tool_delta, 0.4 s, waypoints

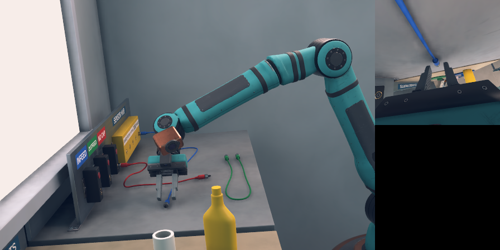R -106 478 1274, -8 68 -73, 99 0 -10, 31. Camera 507, -2 22 98, 100 10 0

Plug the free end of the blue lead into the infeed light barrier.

R509500509
